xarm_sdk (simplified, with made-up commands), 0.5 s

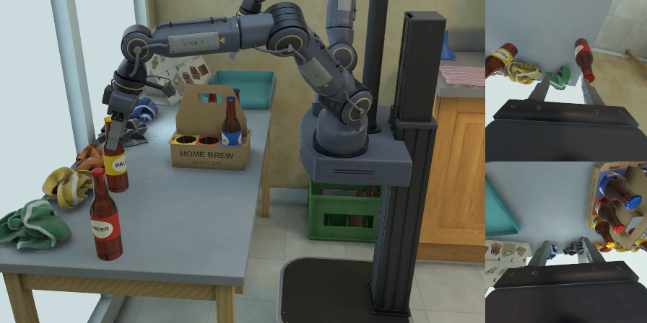R 414 -191 307, 38 -1 -93, 2 100 0, 65. L 591 499 275, 32 4 -95, -12 99 0, 64. Base. Camera 177 1523 719, 11 -90 -43, -99 -12 -1
right.set_servo_cartesian([414.4, -190.9, 306.6, 179.8, 22.1, 178.5])
right.set_gripper_position(502)
left.set_servo_cartesian([590.9, 499.2, 275.2, -179.9, 18.9, -173.0])
left.set_gripper_position(495)
base.move(0.0, 0.0, 0.0)

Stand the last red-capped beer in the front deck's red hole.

right.set_servo_cartesian([414.8, -190.6, 306.6, 179.8, 22.0, 178.5])
left.set_servo_cartesian([621.6, 567.7, 252.8, -180.2, 21.9, -171.8])
